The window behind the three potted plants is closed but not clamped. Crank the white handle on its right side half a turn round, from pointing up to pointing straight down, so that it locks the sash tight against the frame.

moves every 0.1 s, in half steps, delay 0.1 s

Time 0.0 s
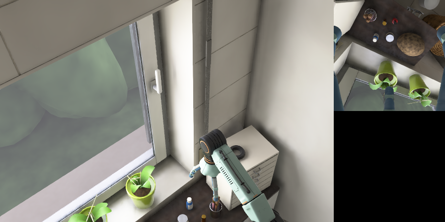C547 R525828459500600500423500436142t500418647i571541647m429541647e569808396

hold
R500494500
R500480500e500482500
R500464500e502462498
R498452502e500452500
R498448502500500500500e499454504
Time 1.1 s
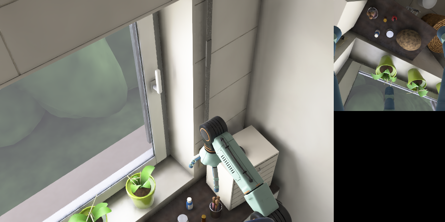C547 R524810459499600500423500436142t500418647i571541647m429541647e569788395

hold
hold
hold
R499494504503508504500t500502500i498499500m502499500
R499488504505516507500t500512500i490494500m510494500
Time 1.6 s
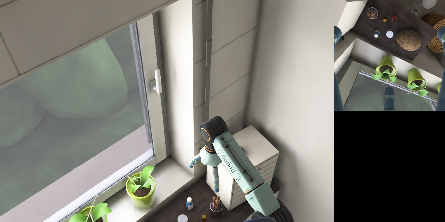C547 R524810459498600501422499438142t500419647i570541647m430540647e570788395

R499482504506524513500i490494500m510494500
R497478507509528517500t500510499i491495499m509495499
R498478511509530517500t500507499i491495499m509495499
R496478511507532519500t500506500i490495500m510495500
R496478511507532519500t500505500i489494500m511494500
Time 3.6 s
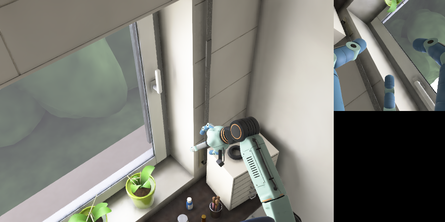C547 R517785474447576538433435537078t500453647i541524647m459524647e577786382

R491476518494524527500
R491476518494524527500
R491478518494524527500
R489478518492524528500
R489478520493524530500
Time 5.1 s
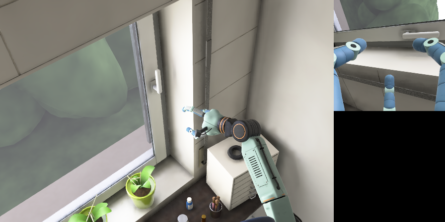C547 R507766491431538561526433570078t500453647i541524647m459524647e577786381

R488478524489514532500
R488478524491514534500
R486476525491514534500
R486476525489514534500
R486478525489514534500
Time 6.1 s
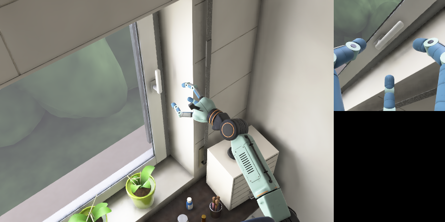C547 R500752506434507574573485567078t500453647i541524647m459524647e574787388

R489482520494506525500
R492488515495504521500
R493490509496504515500
R497494505499502508500
hold
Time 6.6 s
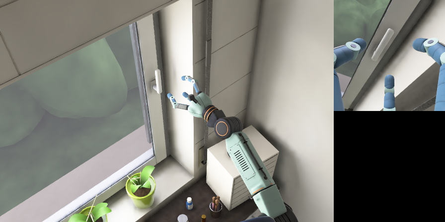C547 R497749509436500577577500564078t500453647i541524647m459524647e573787391

hold
hold
R490510514502500500500t500505500i496497500m504497500
R481520531504500501500
R471528547505500503500t500505500i496497500m504497500
R464530554505500505500t500505500i495497500m505497500
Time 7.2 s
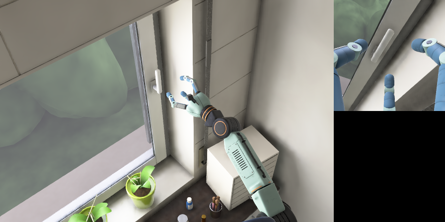C547 R495751514436498577577500564070t500458647i538521647m462522647e571788395

R462528557507500505500t500504499i496498499m504498499
R461526559507500505500t500513497i484491496m516491496
R459522559507500505500t500505499i494497499m506497499
R456518558507500505500t500498501i501501501m499501501
R461512549
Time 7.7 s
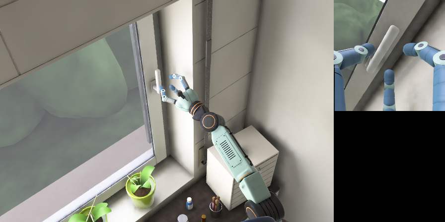C547 R484759530436491576577500564047t500468645i527515645m473515645e562794411

R468506542502500502500
R476500530502500502500m498501500
R483500521502500502500
R491500509
hold
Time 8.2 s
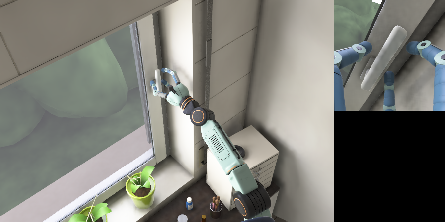C547 R477760538436489576577500564059t500462647i532519647m468519647e557800420

hold
hold
R496500501t500506500i495497500m504497500
R494498501
Rt500506500i495497500m504498500
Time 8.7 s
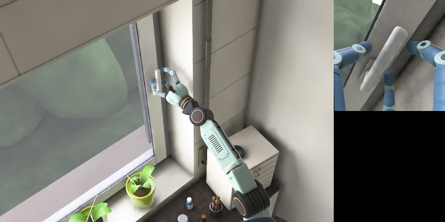C547 R477760538436488576577499564054t500465647i530517647m469518647e557801420

Rt500506500i495497500m504498500
R500500500t500506500i495497500m504498500
Rt500506500i495497500m504498500
Rt500506500i495497500m504498500
Rt500506500i495497500m504498500
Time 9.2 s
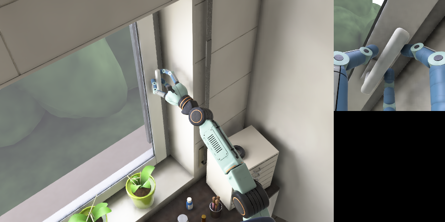C547 R476760538436488576577500564038t500475647i523513647m475514647e556801421

Rt500506500i495497500m504498500
Rt500501500i495497500m504497500
Ri494497499m504497500
Ri494496499m504497500
Ri494496499m505497500
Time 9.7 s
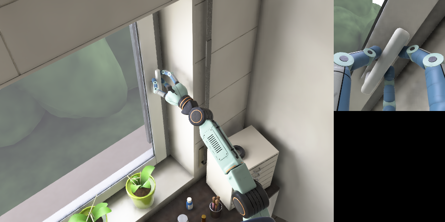C547 R476760538436488576577500564029t500477647i518511648m480512647e556801421

R500500500502500500500i494496499m501500500
R495500497507500493500i494495499
R491500493512500484500i494495499m499500499
R484500488517500477500i494494498
R479502485522498472500i493492498
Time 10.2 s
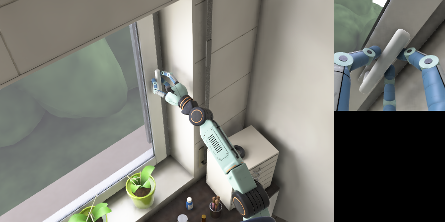C547 R476760538436488576577490563025t500478647i513512649m481511647e556801420

R477506483524498470500i493491498
R477508485524500470500i493491498
R480508487526500470500i492491497
R480510487524498470500t500509497i488488492m508495497
R480514489524498470500t500522490i473480478m524486486
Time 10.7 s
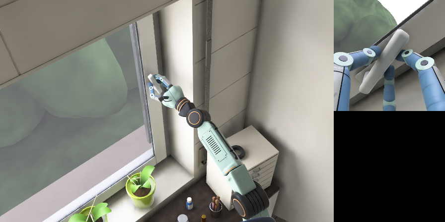C547 R471760534433489573569456557023t500477647i510510650m481511646e556800419

R482514489524500470500t500532480i462474461m535480472
R484516488524500470500t500534477i464472460m532479471
R486516488524500470500t500534477i470471464m527478474
R488518488524500470500t500533478i471470465
R488520490524500470500t500532479m526477475
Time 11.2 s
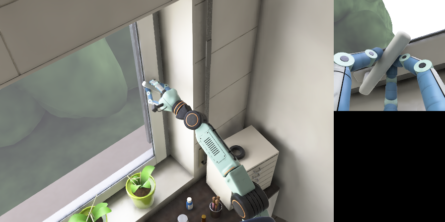C547 R467763531430491571555430545012t500481646i501510645m491510643e556800418

R488520490524500470500
R491522491524500470500
R493522493524500470500i472470466m526477475
R493522493524500470500
R495524495524500470500
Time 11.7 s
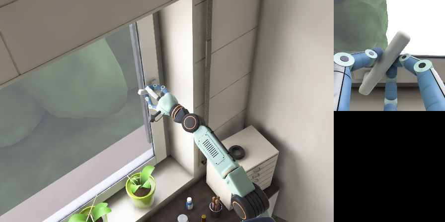C547 R464768528428495569529408524012t500481646i501510645m491510643e556799416

R495524495524500470500t500533478i473469467m525476476
R497526496524500470500
R498526498524500470500
R500524498524500470500
R502526500524500470500i474469467m524476476
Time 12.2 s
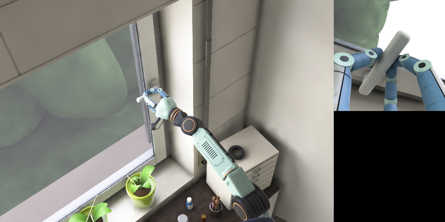C547 R462774527427499568502400502012t500481646i501510645m491509643e556798415

R502526502524500472500
R504524501524500472500t500534477i475468468
R507524503524502470500
R507524505524502470500i475468469m523476477
R509524507524500470500
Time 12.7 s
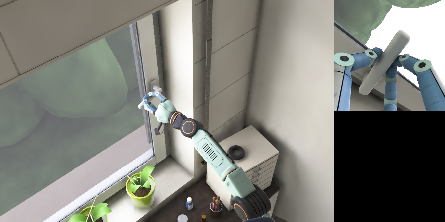C547 R462780527428504569475405479012t500481646i501510645m490509643e557797414

R509524507524500472500
R511522508524500472500i476467470m522476478
R511522508524500470500
R514520510524502470500
R514518512524502472500
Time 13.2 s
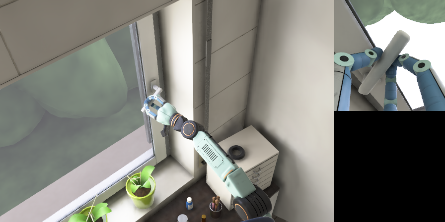C547 R464785528429508570451423459012t500480646i501509645m490509643e557797413

R516518512524500472500t500535476i478467470m521476478
R518516513524500470500
R518514513524500470500
R519514515526502472500i479467471m521476479
R521512515524502472500
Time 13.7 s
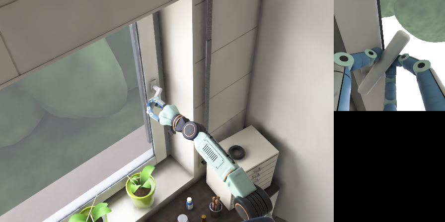C547 R467790531431511572434451444012t500480646i501509645m490508643e558797413

R521510515524500472500
R521508517526500472500i480466472m520475480
R521506517526500472500
R521504517524502472500
R521502517524502472500
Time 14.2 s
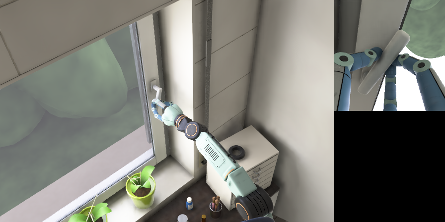C547 R471793534434511574425480436012t500480646i501509646m490508643e558797414

R519500515521500476500
R516498514515500481500t500536475i481467473m519475480
R511496508508500489500
hold
R505496503i481467474m518474481
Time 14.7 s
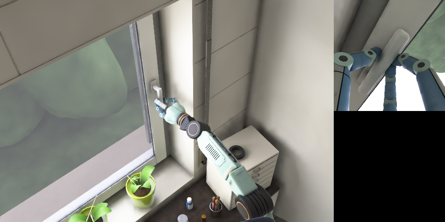C547 R474793537436513576424506435011t500479646i502508646m490508643e559797414

hold
Rt500529482i483474480m517481485
Rt500511495i493492495m505493496
Rt500499500i501500500m499500500
Rt500497500i503501500m497501500
Rt500495500i504501500m496501500
Rt500483500i526511499m481507502
Rt500480500i536516498m471512502
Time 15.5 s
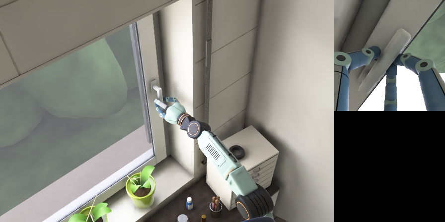C547 R474793537436512576424506435021t500474646i505512646m487511644e559797415

Rt500488500i537512497m471512501
Ri516503500m488506501
Ri502498501m500501500
Ri495497502
Rm503498500
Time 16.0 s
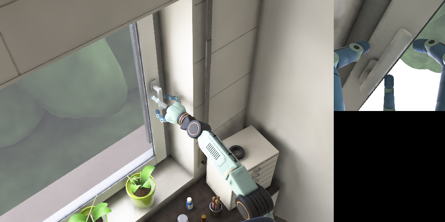C547 R475793537436512576424506436070t500459646i538522646m462522646e559797415

hold
Ri499499500
R502500498
R506500489
R514498475
R526496459498500498500
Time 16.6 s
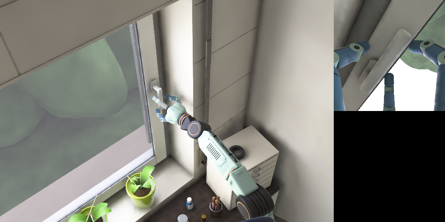C547 R475793535436512576424506436066t500459646i536521646m464520646e560795412

R534494448
R545492438495500497500
R550490433495500495500
R552488431495500495500
R552486433495500495500
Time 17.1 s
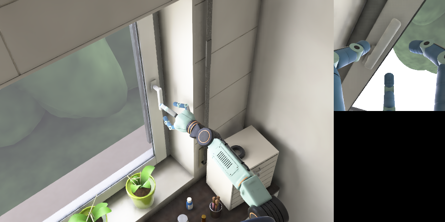C547 R485791522437515576424506435066t500459646i536520646m464520646e568789398

R544488444495500497500
R532492460495500497500
R517496481
hold
hold
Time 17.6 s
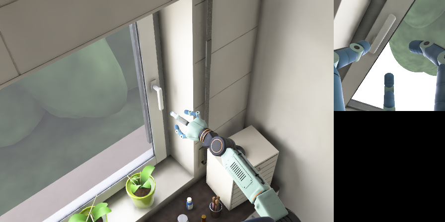C547 R495788508437519576424506435066t500459646i536520646m464520646e576786385

hold
R500500500
hold
hold
hold
